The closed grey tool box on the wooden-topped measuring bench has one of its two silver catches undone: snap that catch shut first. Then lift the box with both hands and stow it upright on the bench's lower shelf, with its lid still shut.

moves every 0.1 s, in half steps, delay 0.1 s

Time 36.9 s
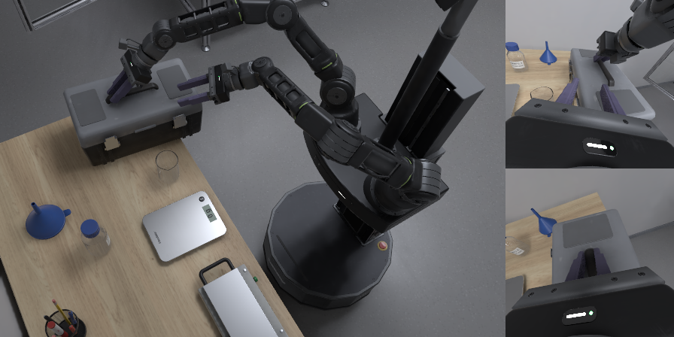C559 R413800485437573474462500592022e538734520 L464790484408538490490500599051e575750422

R542496507504526492500 L504504529
R541496509502526493500 L504504529500498500500
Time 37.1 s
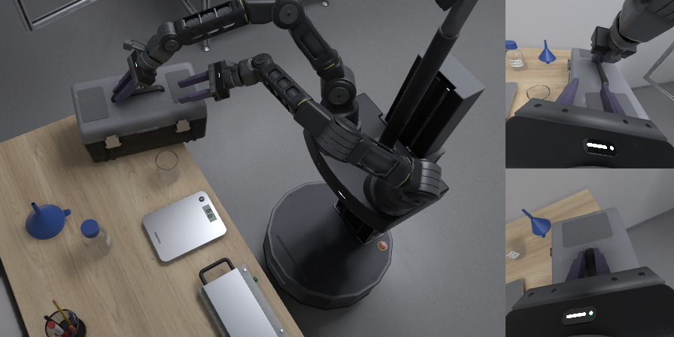C559 R417800486437575482472500596022e542730518 L464791487408538490489500599051e574752425

R539498509501524494500 L503504528
R532498506500518497500 L503502525500498503500
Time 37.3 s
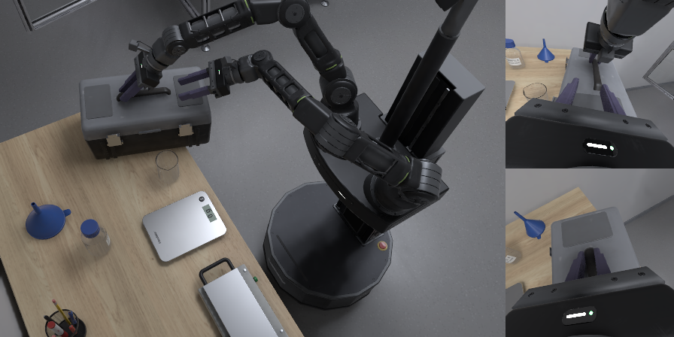C559 R421800488436576488481500598022e545728516 L464792491408538489488500599051e574753429

R524498502499512498500 L505502521
R513498501499506498500 L504500512
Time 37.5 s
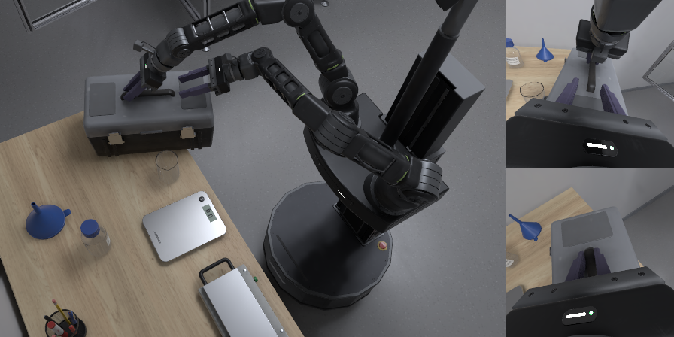C559 R423800488436576491486500599022e547726516 L464792493408537488487500599051e574755431

L502498503500500500500
hold
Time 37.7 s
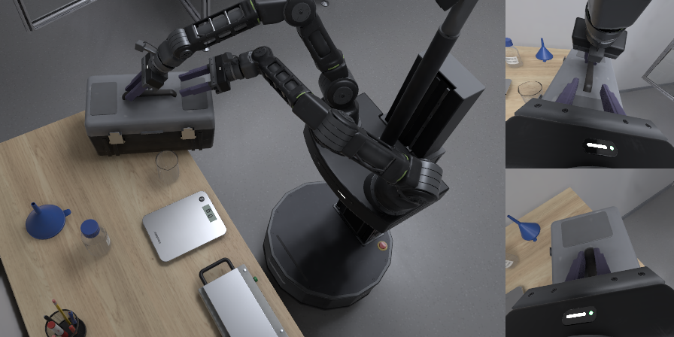C559 R423800488436576491486500599022e547726516 L464792494408537488487500599051e574755432

L503498498
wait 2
L503496498
hold
L503496498
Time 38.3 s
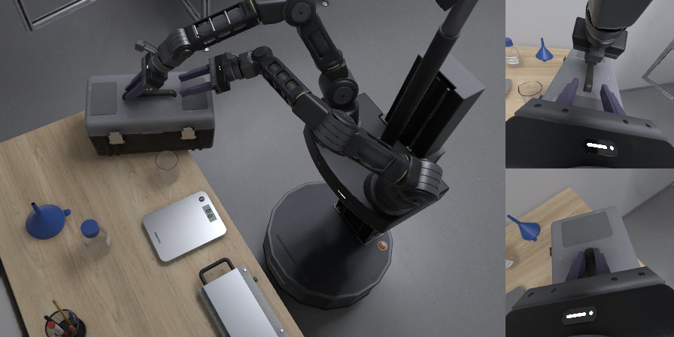C559 R423800488436576491486500599022e547726516 L464792493408538488487500599051e574755432

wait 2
R504498499500502500500
L496502498
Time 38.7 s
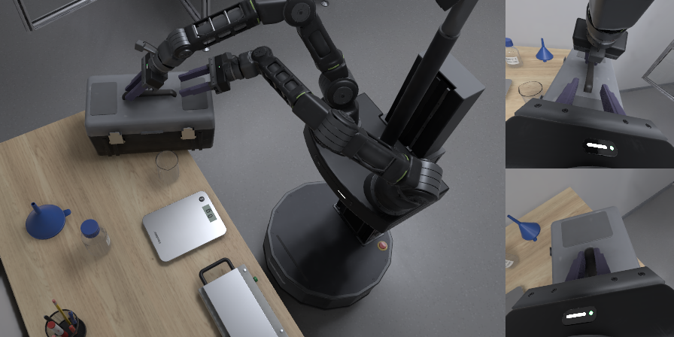C559 R423800488436576491486500599022e547726516 L464792493408538488487500599051e574755432

L485510496
L475518496500498500500
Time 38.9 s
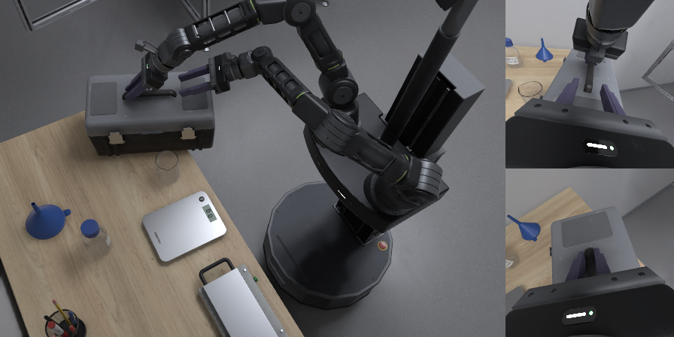C559 R423800488436576491486500599022e547726516 L463793493408538488487500599051e574755432

L470522497
L470518497500500500494
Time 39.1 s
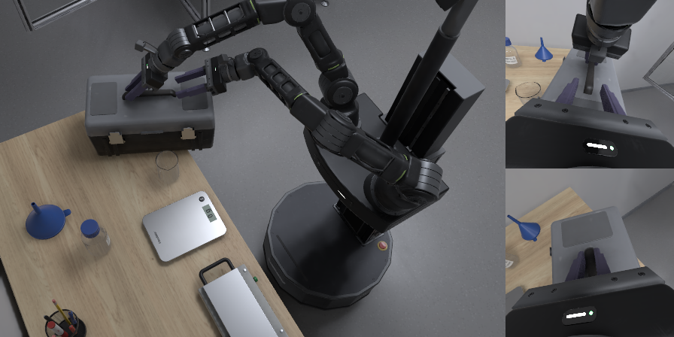C559 R423800488436576491486500599022e547726516 L459795493408538487486500599051e572760435

L472512496
L478508497501500502490
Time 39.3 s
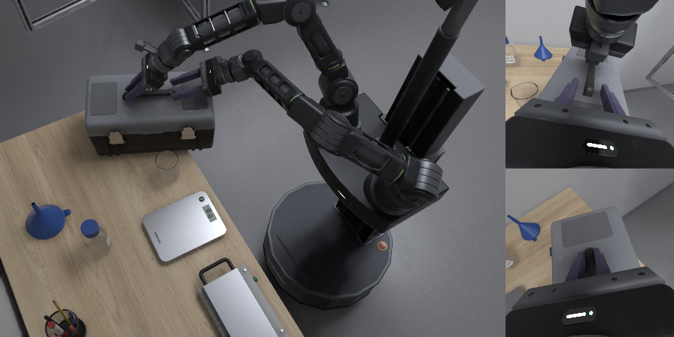C559 R423800488436576491486500599022e547726516 L456797492408538487486500599051e572761436

L483504497
L489500495
